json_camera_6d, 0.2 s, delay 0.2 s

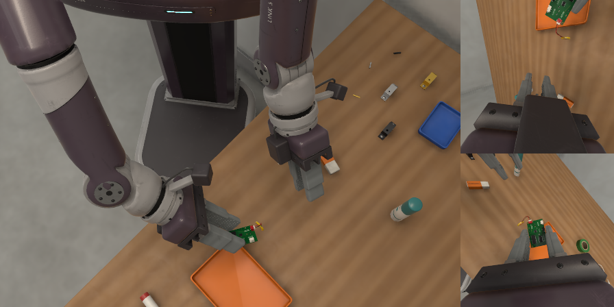R 2 128 705, 75 43 51, 15 64 -76, 34. L 126 53 708, 25 78 57, -42 -44 79, 24. Camera 1695, -1 -34 -94
{"right": {"position": [0.002, 0.128, 0.705], "rotation": [0.650, -0.640, -0.410, 0.149, 0.637, -0.756], "gripper": 0.034}, "left": {"position": [0.126, 0.053, 0.708], "rotation": [-0.870, 0.440, -0.222, -0.424, -0.438, 0.793], "gripper": 0.024}}

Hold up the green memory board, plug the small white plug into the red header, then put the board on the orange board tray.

{"right": {"position": [0.013, 0.164, 0.702], "rotation": [0.717, -0.258, -0.648, -0.220, 0.797, -0.562], "gripper": 0.024}, "left": {"position": [0.126, 0.053, 0.708], "rotation": [-0.870, 0.440, -0.222, -0.424, -0.439, 0.792], "gripper": 0.024}}
